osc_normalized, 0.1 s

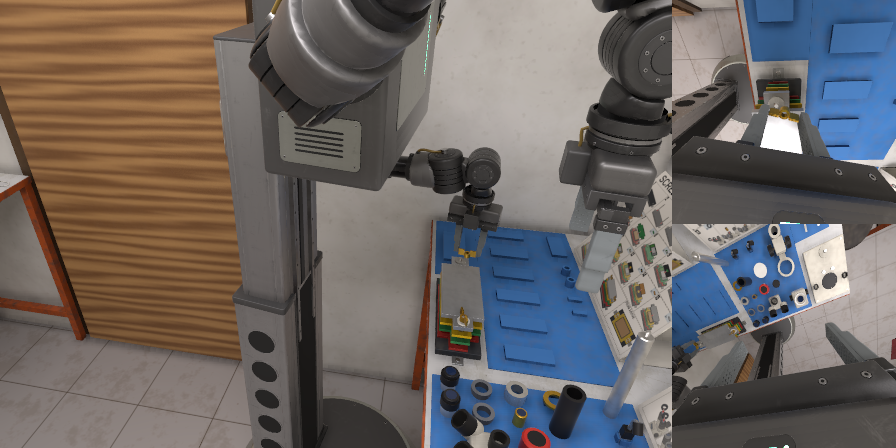R 380 -240 481, 0 0 -100, 0 -100 0, 110. L 252 255 128, -1 -2 -100, 99 -11 0, 41. Base. Camera 267 -738 775, -28 80 -53, 94 34 1

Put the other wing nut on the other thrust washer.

[0.000, 0.000, 0.000, 0.000, 0.000, 0.000, -1.00, -0.018, 0.001, -0.006, 0.000, 0.000, 0.000, 0.42, 0.000, 0.000, 0.000]
